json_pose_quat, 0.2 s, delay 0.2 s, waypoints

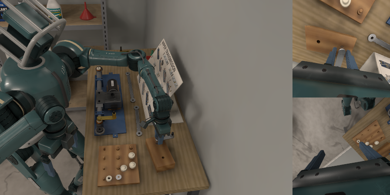R 339 -261 257, -1 0 -100, 0 100 0, 110. L 553 87 73, 0 0 -100, -64 77 0, 30. Base. Camera 736 -623 928, -26 72 -65, 93 37 4
{"right": {"position": [0.339, -0.261, 0.257], "rotation": [0.003, -0.001, -1.000, 0.002], "gripper": 0.110}, "left": {"position": [0.553, 0.087, 0.073], "rotation": [0.001, 0.342, -0.940, 0.000], "gripper": 0.030}, "base": [0.000, 0.000, 0.000]}

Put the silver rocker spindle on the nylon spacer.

{"right": {"position": [0.340, -0.260, 0.257], "rotation": [0.000, -0.001, -1.000, 0.000]}, "left": {"rotation": [-0.001, 0.341, -0.940, 0.001], "gripper": 0.000}, "base": [-0.001, 0.000, 0.000]}
